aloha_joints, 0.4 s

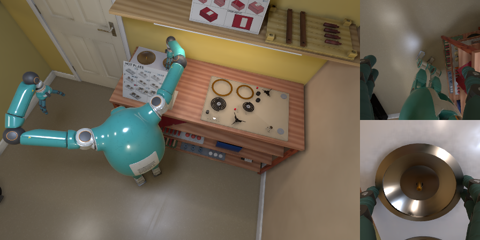R joints 99 80 -115 56 -57 71 36, 495 -581 954, 3 1 -100, -66 75 -1, 126, tips 0 -73 146, 12 69 147, -12 70 147. L joints 113 91 -70 108 -60 109 -14, 358 320 1198, 0 0 -100, 47 -88 0, 126, tips 0 75 145, 12 -74 147, -12 -74 147. Torso joints 481. Base. Camera -612 35 2313, 38 -26 -89, -51 -86 3
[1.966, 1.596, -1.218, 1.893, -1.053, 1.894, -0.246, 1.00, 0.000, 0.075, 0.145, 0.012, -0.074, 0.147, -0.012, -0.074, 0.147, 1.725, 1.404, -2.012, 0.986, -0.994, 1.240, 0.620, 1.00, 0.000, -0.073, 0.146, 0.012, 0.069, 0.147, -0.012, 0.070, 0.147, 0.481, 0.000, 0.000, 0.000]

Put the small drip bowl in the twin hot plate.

[1.966, 1.596, -1.218, 1.893, -1.053, 1.894, -0.246, 1.00, 0.000, 0.075, 0.145, 0.012, -0.074, 0.147, -0.012, -0.074, 0.147, 1.701, 1.396, -2.010, 0.985, -0.989, 1.218, 0.618, 0.88, 0.000, -0.059, 0.150, 0.012, 0.052, 0.151, -0.012, 0.064, 0.149, 0.481, 0.000, 0.000, 0.000]
